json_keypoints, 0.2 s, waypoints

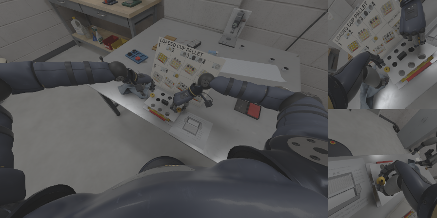R 419 -163 806, 1 0 -100, 2 100 0, 22, tips 15 28 124, 24 64 125, 6 66 125, -10 43 56, -22 41 51. L 526 -1 879, 0 0 -100, -56 83 0, 37, tips 15 -21 124, 24 -73 126, 6 -73 125, -10 -40 66, -21 -39 60. Base. Camera 117 -13 1356, 51 -10 -86, -19 -98 0
{"right": {"points": [418.6, -162.6, 925.9, 419.1, -184.0, 806.0, 419.9, -141.6, 805.9], "thumb": [15.4, 27.6, 124.3], "index": [23.5, 64.1, 125.0], "middle": [6.4, 65.9, 125.2], "ring": [-9.8, 42.5, 56.0], "little": [-21.9, 41.4, 51.1]}, "left": {"points": [525.2, -0.6, 999.2, 509.8, 22.7, 879.1, 541.5, -24.6, 879.4], "thumb": [15.4, -21.1, 124.1], "index": [23.7, -73.0, 125.5], "middle": [6.3, -73.1, 124.9], "ring": [-10.0, -39.8, 65.9], "little": [-21.5, -38.8, 60.0]}, "base": [0.0, 0.0, 0.000]}

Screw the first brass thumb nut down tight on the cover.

{"right": {"points": [419.7, -162.8, 922.8, 419.3, -177.1, 802.8, 419.9, -148.7, 802.8], "thumb": [16.7, 41.5, 120.4], "index": [21.9, 58.1, 123.0], "middle": [6.2, 59.4, 122.7], "ring": [-9.9, 41.9, 56.2], "little": [-20.7, 39.6, 52.8]}, "left": {"points": [525.9, -0.7, 998.7, 509.8, 22.9, 878.7, 541.2, -24.4, 878.6], "thumb": [16.1, -20.3, 124.2], "index": [23.7, -73.4, 125.5], "middle": [5.6, -73.2, 124.8], "ring": [-10.0, -39.5, 65.4], "little": [-21.3, -38.7, 60.0]}, "base": [0.3, 0.0, 0.000]}
